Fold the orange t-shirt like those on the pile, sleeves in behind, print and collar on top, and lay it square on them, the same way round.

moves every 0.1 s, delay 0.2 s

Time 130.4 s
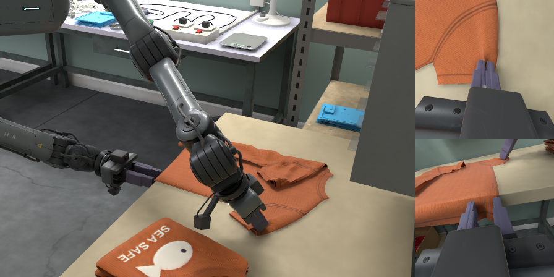C528 R476658488591500459459500409028e348625501 L535653440549583526547500412002e474586507

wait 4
R500500500
R501500500e505497494
R502500500
R503500499e506496496
R503500499
R503500499e506496496
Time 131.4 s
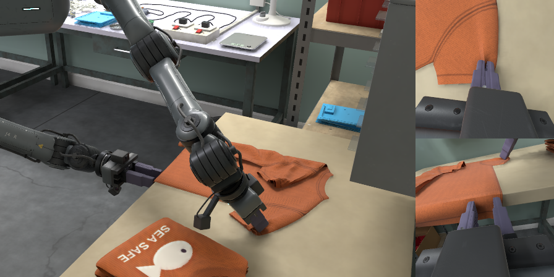C528 R477658488591500459459500409028e349624500 L535653440549583526547500412002e474587507

R502500499
R502500499e505496496
hold
hold
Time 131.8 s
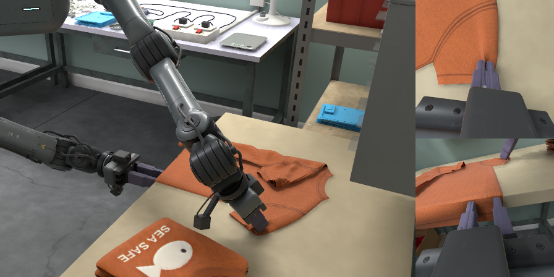C528 R478659487591500460460500409028e351622498 L535653440549583526547500412002e474587507

R502499499500500500495
R503499500e505496498
R503500501500500500490
R503500502500500500490e506496498
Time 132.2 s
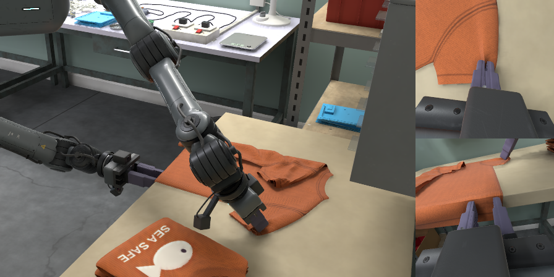C528 R478659487591500460460500409028e352622498 L535653440549583526547500412002e474587507

R504499503501500500490
R504499501500500500495e507496497
R504499501500500500492
R504499501e507496498
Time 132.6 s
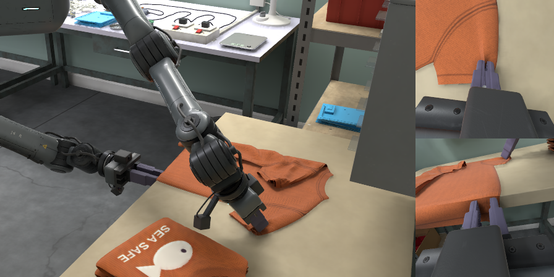C528 R478659488591500459459500409018e354620497 L535653440549583526547500412002e474587507

R504499502
R504499502e507495499
R504499502500500500495
Re509494498
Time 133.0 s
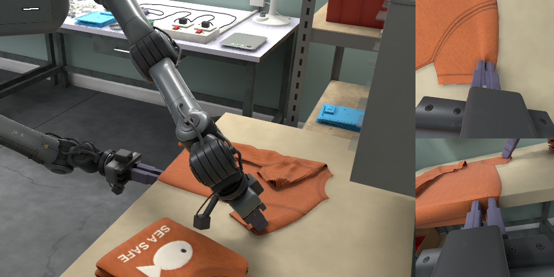C528 R478659489591500460460500409011e356619495 L535653440550583526547499412002e474587507

R504499500
R503499500
hold
hold
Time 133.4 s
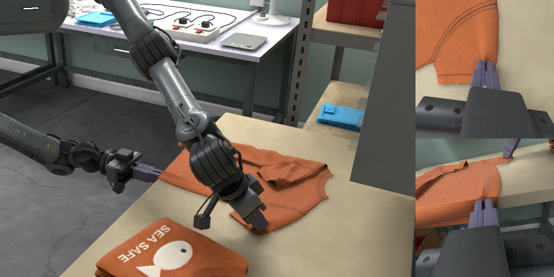C528 R479659490591500460460500409004e359617494 L535653440549583526547500412002e474586507

hold
R504499500
hold
hold
R503499500
hold
hold
hold
R504499500
hold
hold
R503499500
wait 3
R504499500
hold
hold
R503499500
hold
hold
R504499500
hold
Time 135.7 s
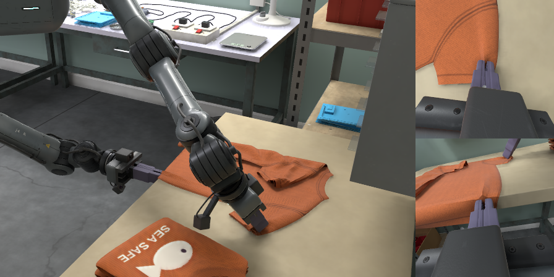C528 R479659490591500459459500409004e359617495 L535653440549583526547500412002e474586507

hold
hold
R503499500
hold
hold
R504499500
hold
hold
hold
R503499500
hold
hold
hold
hold
hold
R504499500
hold
R503499500
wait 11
R503498500499500500500 L500499501499499504500
R503497500497499501500 L501497502497498507500
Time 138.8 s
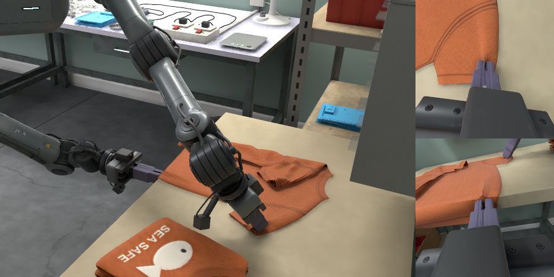C528 R479659490591500459459500409004e359617495 L535653440549583526547500412002e474586507

R502497500496499501500 L503495503495497509500
R501497499495499501500 L503494502495497509500
R501497499494500502500 L502494502495497509500
R500498499494500502500 L501495502494496510500
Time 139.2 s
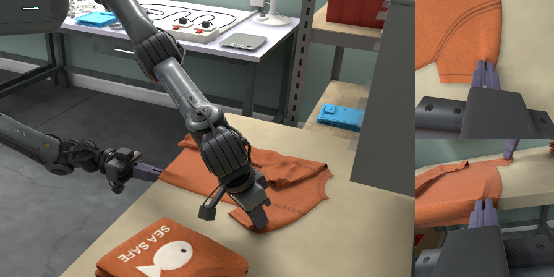C528 R479658490592499460461494408004e359616493 L535651441538590522550500414002e476587509

R500498499494499502500 L502494503493495510500
R500498500493499503500 L502493504493495510500
R499498500493499503500e496501496 L502493504493495510500
R499498500492499503500 L502493504493495511500
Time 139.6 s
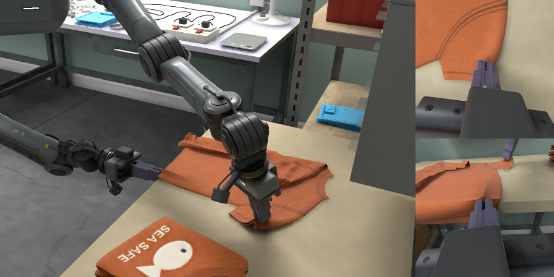C528 R478657490592499461462484409004e359616491 L536649442522596515556500417002e478589512

R498498500491500504500e495502497 L501492505492494511500
R499496500491500504500 L502491505491494511500
R498497501490499504500 L502492506491494512500
R499496500488498504500 L502491507490493512500
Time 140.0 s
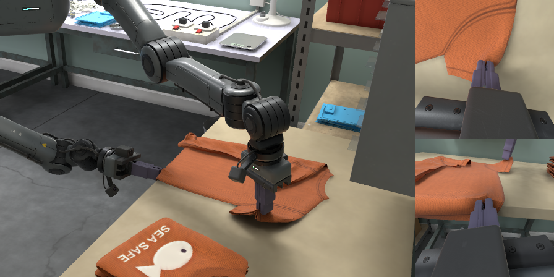C528 R478656489592500462463472411003e357616490 L536645444507600505562500422002e479591513

R500496499487499504500e499498495 L502489508489492512500
R500496500487499505500e497500497 L503489509489491512500
R500496501486499505500 L504490510488491511500
R500495500485499505500 L503490510488491511500
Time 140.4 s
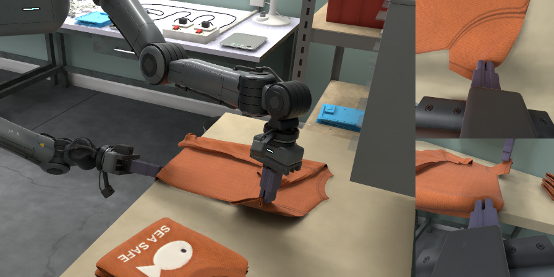C528 R478654490593499464467453418003e357615488 L537641447489599489571500429002e478593515

R500496501485499505500e500497495 L503490510488491510500
R501496501486498505500e497500496 L504489510489490509500
R501496501485498505500 L504490511489489508500
R500496501485499505500 L504490512488489507500
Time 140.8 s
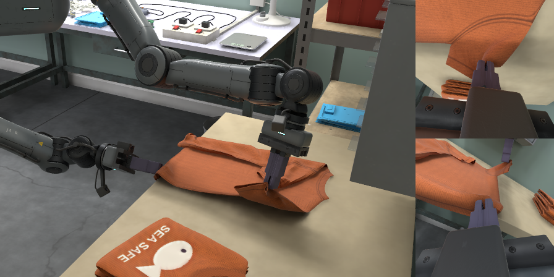C528 R478652490594498466473434430003e356614485 L539636452476592468580500440002e475596515

R501496502485499505500e501497496 L504490512488489507500
R501496502484499505500e499500498 L504491512489489506500
R501496502484499504500e499499497 L505492513490489505500
R501496503485499504500e500498498 L505493513490489505500
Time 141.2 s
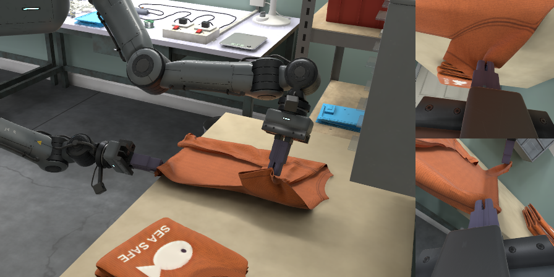C528 R478650491595498468481417447003e356613483 L541632457473581448589500455002e470598513

R501496503485499505500e498499498 L505493512490489504500
R501497502485499505500 L505494513491490503500
R501498502486499504500 L505495513491491502500
R502497503486499503500e501498498 L506495513492491502500
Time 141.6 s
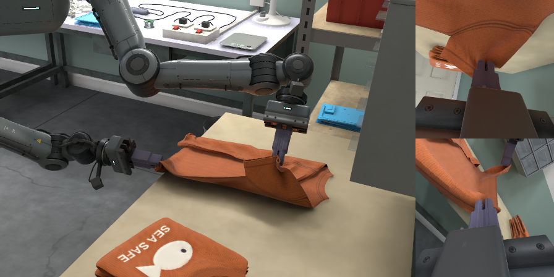C528 R478649492595498470488406468003e356613482 L543629463479570432595500470002e466598510

R502497504486499504500e499501500 L506496513492491502500
R501498503486499504500 L506499513492492502500
R501498503486499503500 L504502510492493501500
R502498503486499503500e501499499 L504504509492493501500
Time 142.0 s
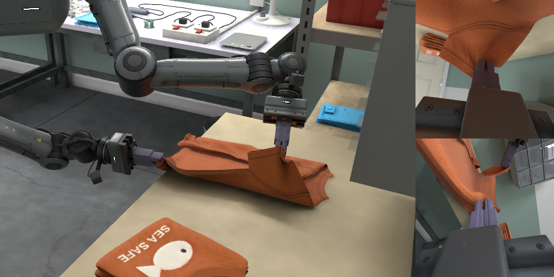C528 R479648493596497473495400492003e356612481 L546627470488558420599500485002e463596507

R501498503487499503500e498501500 L504507509492493501500
R501499503487499503500 L504510509492494500500
R501499503487499503500e499500500 L504511508493495500500
R502499503487499503500e497503501 L504511508493495500500
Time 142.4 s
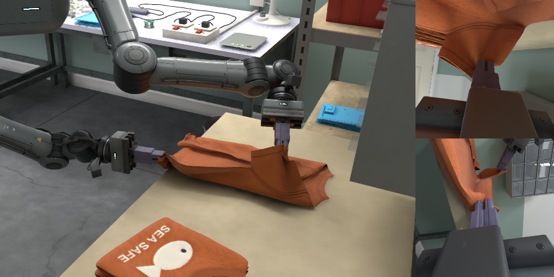C528 R480647495597496475500401513003e357611481 L548630474496547412600500495002e462592504

R501500503487499503500 L504510508494495500500
R501500504486499503500 L504510509495496500500
R501499503486499503500e501499501 L505509509495496500500
R502499503486500503500 L505509509495496500500
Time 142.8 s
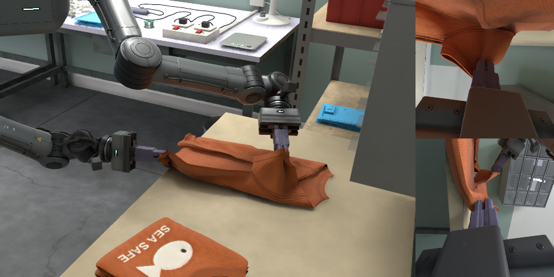C528 R480647496597496477503405531003e356612481 L549634477501540408600500501002e464590503

R501501503486500503500e500501501 L504509509495497500500
R501501504486499503500e499502501 L504509508496497500500
R501500503487499503500e498502502 L504508508497497500500
R501500503487499502500 L503507508497497500500
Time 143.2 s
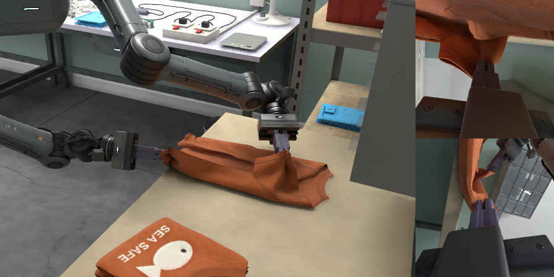C528 R481647497598496479507414551003e357611481 L551638481506532405600500506002e468588504

R501502503487499502500 L503506507497498499500
R501501503487499502500e501501500 L504505507498498499500
R501501503487500502500e498503502 L504505507498498500500
R500501503488500502500 L503505507498498500500
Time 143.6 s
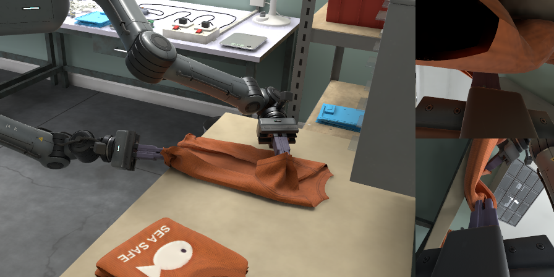C528 R481647499598495481509427567003e357611482 L553641484510528404599500510002e471587506

R501501503489499502500 L503504507499498500500
R501502502489499502500e499501501 L503504505499498500500
R501502501489500502500 L502503504
R500502502489501502500e499502503 L502503505
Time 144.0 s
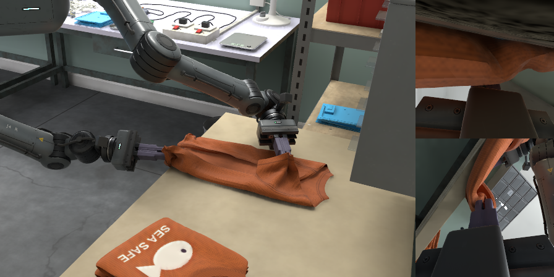C528 R482647500598495483511441580003e358612482 L554643487513525404599500513002e474587507

R500501502490500502500 L502503505499500500500
R500501502491500501500e499502503 L502502504
R501501501491501501500 L502501503
R500502502491501501500e499503504 L501502503
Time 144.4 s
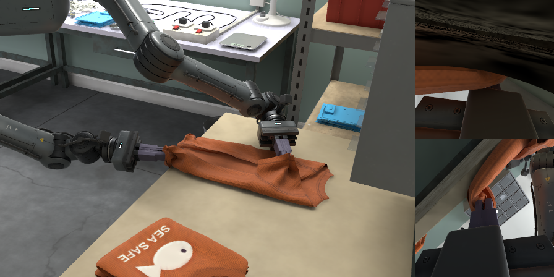C528 R482648501598495483513454588003e357612483 L555645489513524404599500514002e476588509

R500501502491500501500 L501502504
R500501501492500501500 L501501503499500500500
R501501500493501501500 L502501502
R501502501493501501500 L502501502
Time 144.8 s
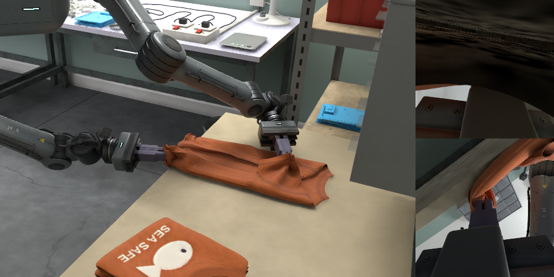C528 R482649502598494483514467593003e357613484 L555645491513524404599500514002e477588510

R500501502494500501500 L501500503
R499501501495500501500e498501501 L501500502
R499501500496500501500
L500500500
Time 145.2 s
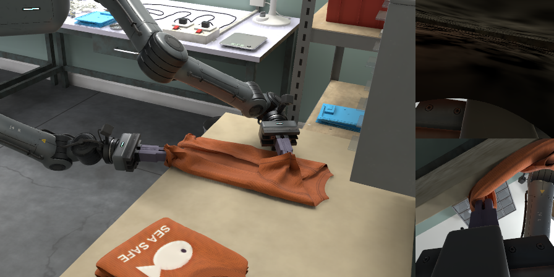C528 R482649502598494483515478596003e358613485 L556646492513523404599500513002e478588511

R501500500500500500500
L500500500
hold
hold
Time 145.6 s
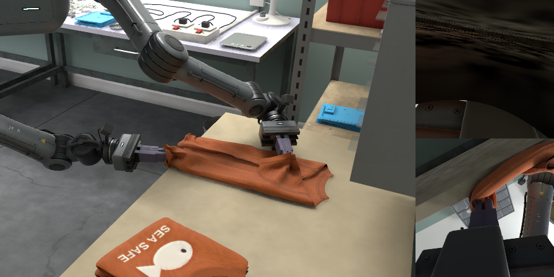C528 R482649502598494483515479597003e358613485 L556646492513523404599500513002e478588511

L500500501
R500500501
R500500502 L501500502
R500500503500499500500 L502500503
R500500503 L502500504
R500500502500499500500 L502500504
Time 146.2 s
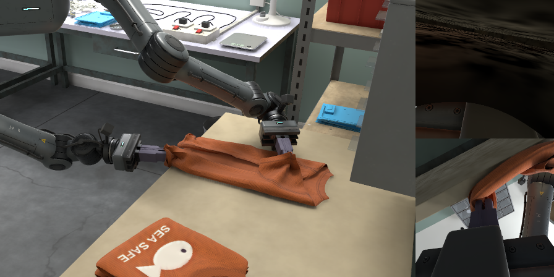C528 R482649503598494483515479597003e358613486 L556646492513523404599500513002e478589511

R500500503500499500500 L502500505
R500501504500499500500 L502501505
R501501504500498500500 L502501505
R501500504 L502500505
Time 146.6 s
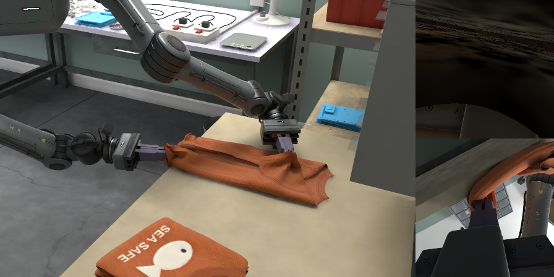C528 R482650504599494485514479597003e358613485 L557646494513523404599500513002e479589512

R500500503500499500500 L502500505
R500500503 L502501504
R500500502500499500500 L502501504
R500500502 L502500504
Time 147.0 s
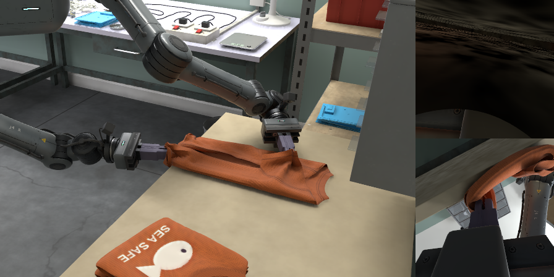C528 R482650506599494487512479597003e358613486 L558646497513523404599500513002e480590514

R500501501
L501500501
R500500501
L500500501
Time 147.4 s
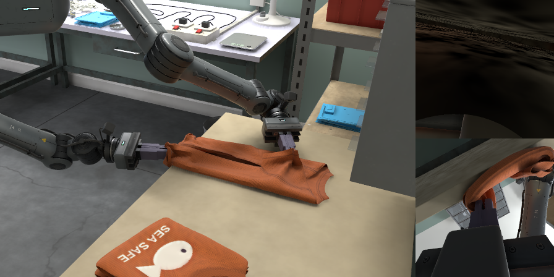C528 R482650506599494488511479597003e358613486 L559646498513523404599500513002e481590515

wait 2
R499500500 L500501500
R499501501 L500501500500500500510
R498502501 L500501500500500500505
R498501502 L501501501500500500506
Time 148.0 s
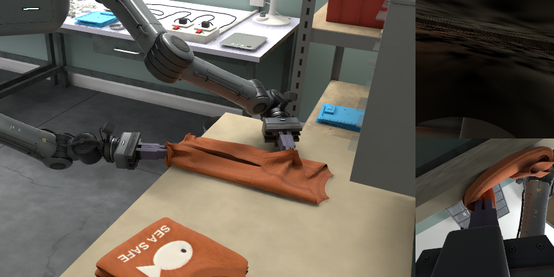C528 R482650507599494488511479597003e358613486 L559646498513523404599500513002e481590515

R498501501 L501501501
R499501501500499500504 L500501500500499500505
R499501501 L500501500
R499501500500500500505 L500501501500500500509
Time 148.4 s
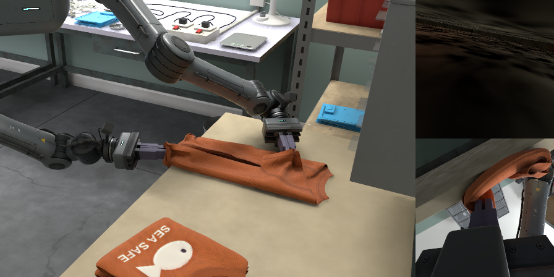C528 R481650507599494488511479597003e358614486 L559647498513523404599500513005e481590516

hold
R499500501500500500507 L500500502500500500504
R499500501 L500500502
R499501500 L499500503500500500503
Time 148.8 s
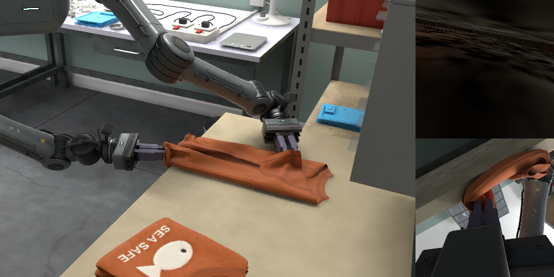C528 R481651507599494488510479597006e357614486 L559647499513523404599500514016e481590516

R498501501 L499500506
R496501502500500500503 L500499509
R494502502 L500498513
R492502502 L499497515500500500504
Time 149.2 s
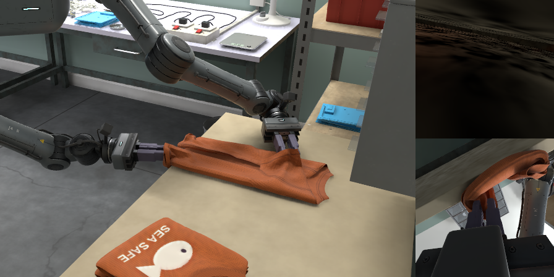C528 R480651507599494488510479597010e357614486 L559647500514523404599500514023e481591516

R491501502 L498497516
R491500501500500500504 L497497515
R491500501 L497497513503500498500
R491500501500500500506 L496496511506500497500
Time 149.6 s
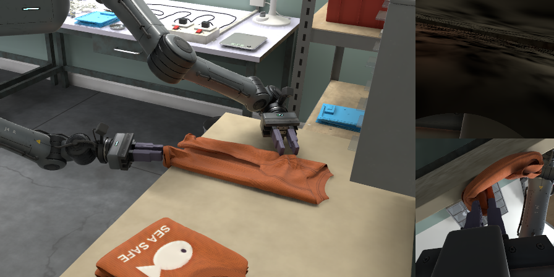C528 R477652509599494488510479597013e355615485 L559646507514523404599500514027e483591518

R492501501 L495494510509500496500
R492500501500500500506 L495492510510500496503e490500491
R492500501 L494490509510500496500
R492500501500500500506 L494488509509500496500
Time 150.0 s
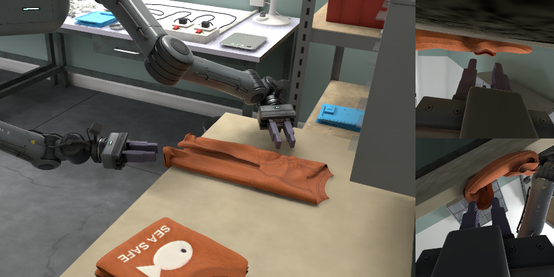C528 R473652509599495488510479597023e352615483 L557644512515531406599495514027e480592516

R492500500 L494487509509500496500
R492500500500500500505 L493486509509501496500
R492500500 L492485508509501496500
R493500500 L493486507508500496500
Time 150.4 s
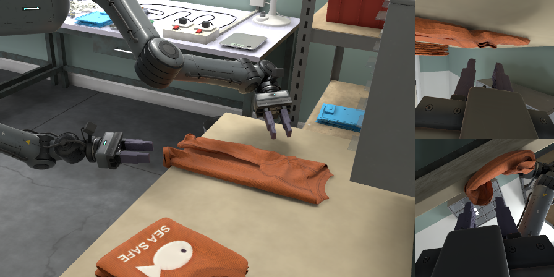C528 R469652509599495488510479597035e350615482 L554639516517544412598487513030e475593512

R496500500 L496492504
hold
L501500500500500500500
hold
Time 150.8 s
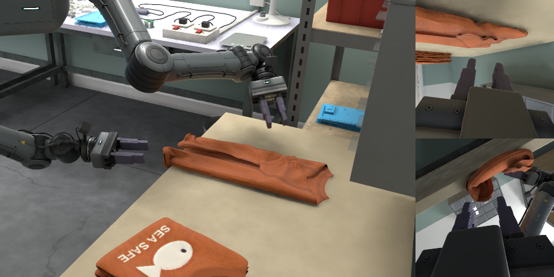C528 R466652509599495488510479597040e348616480 L551633519519552417597480510030e470594510

R500500500500500500503
R500500500504500500500 L499500499502502498500
R500500500508499499505 L499501499504503495503
R500501499510499499500 L499501499506504494500
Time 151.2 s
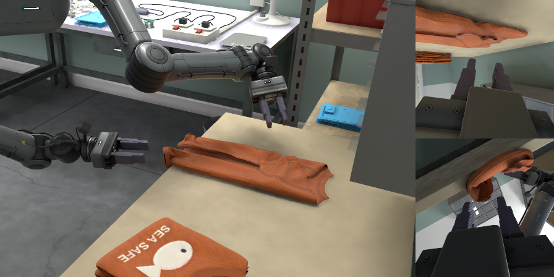C528 R467652509599495488510479597040e348616480 L551633519519552417597480510030e470594510

R500501499511499500504 L499501498506505493500
R501501500512499500500 L498501498506505492500
R501501499513499499504 L498501497507505492505
R500502499513499499500 L499501497508506492500
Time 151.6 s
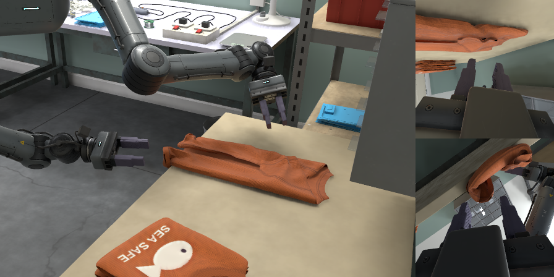C528 R467652509599496489509465593049e346616481 L551634519519557420596471502030e467596510

R500502499514499500504 L499501497508506491500
R501500499515499500500 L498501498508506491500
R501501499515499499505 L498500497508507491504
R501502499515499499500e498500499 L499501497508507490500
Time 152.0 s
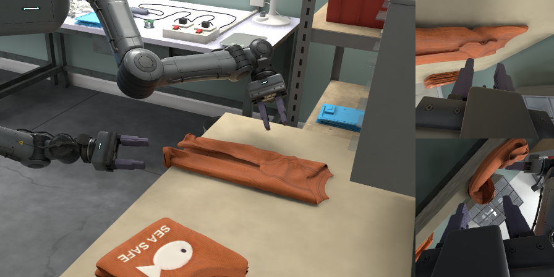C528 R467653509599497490507444583057e344618481 L550634517520564426590458488035e462600510

R501502500516498500504 L499501497509507490500
R501501499516498500500 L499501497509506490500
R500501499517499499505 L498501497509507490504
R500501500517499499500 L498501497509507489500
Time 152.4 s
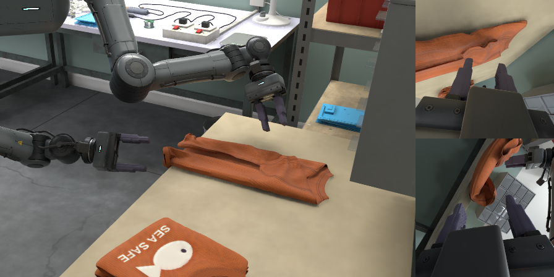C528 R468653509600498491505428569066e343618481 L550634516523570432582449475039e459603510

R501501500516499499504 L499501498509507490500e489507503
R501501499515499499500 L499501497508507490500
R501501499515498500504 L500500497508506490503
R500501498515498500500 L499500497508506491500
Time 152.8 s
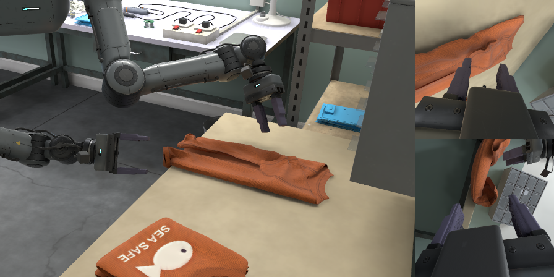C528 R468654508600499492503413548075e341619482 L549635515527575440570441459043e453607512

R500501499514499499503 L499500497508506491500
R501501500514499499500 L499500498507506491500
R501501500513499500504 L499500498507506492503
R501501499512499500500 L500500498507505493500
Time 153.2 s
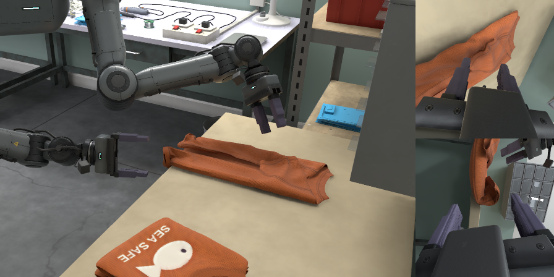C528 R468654508600499495501404527082e339620483 L549635513533578446556438445046e448611516

R500501499511499499500 L500501498506504493500
R500501500510499500500 L500500498505504493500
R500501500509499500500 L499500498504504495500
L500500499503503497500
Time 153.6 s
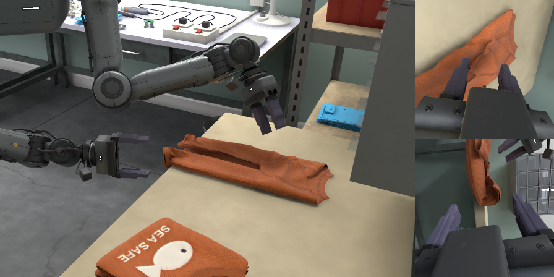C528 R469655507600499496500400508086e337621484 L548635513538579452544439434049e445616521

R500500499501500500503
hold
hold
hold
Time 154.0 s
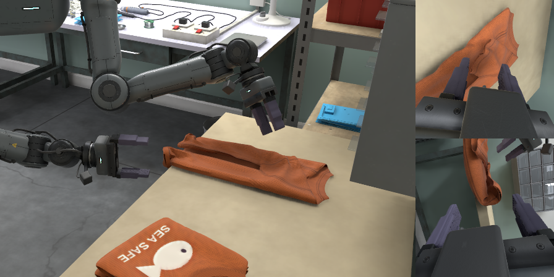C528 R468655507600500497500400500086e336622484 L548635512540579454538440430049e443618524

R501500500500500500503
hold
hold
hold
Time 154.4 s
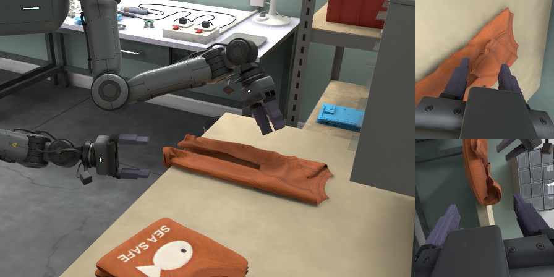C528 R469655507600500497500400500089e336622484 L548635512540579454538440430049e443618524

R499500500 L499500499
L499500498 B500500501
R499500498500501500500 L499500497 B500500502
R499500497 L499500496 B500500504
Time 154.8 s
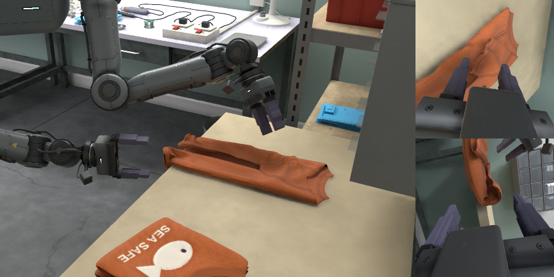C528 R469655507600500497500400500089e336622484 L548635512540579454538440430049e443618524

R498500497500501500500 L499500494500501500500 B500500505
R498500496500501500500 L498500493 B500500506
R498500495500501500500 L498500491500502500500 B500500507
R497500494500502500500 L498500490500502500500 B500500508
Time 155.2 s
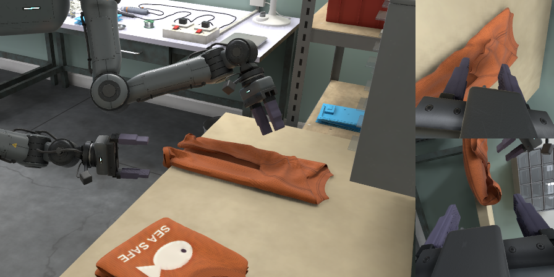C528 R468655507600500497500400500089e337622484 L548635512541579454538440430049e443619525

R497500494500502500500 L497500488500502500500 B500500509
R497500493500502500500 L496500487500502500500 B500500511
R496500492500503500500 L497500486499502500500 B500500512
R495500491500503500500e498499496 L497500484499503500500 B500500513
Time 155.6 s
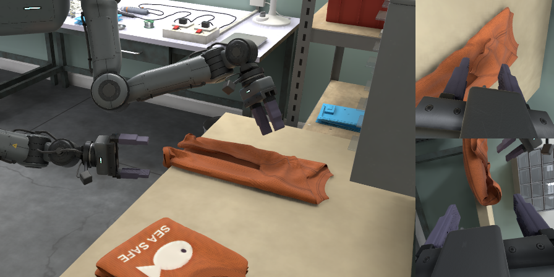C528 R469655507600500497500400500089e337622482 L548635512540579454538440430049e443620529

R495500491500502500500e497499495 L496500483500503500500 B500500514
R496499490500503500500e496500497 L495500482500503500500 B500500514
R495500490500503500500e495501499 L495500481500503500500 B500500515
R494501489500503500500e494501499 L495500479500503500500 B500500517
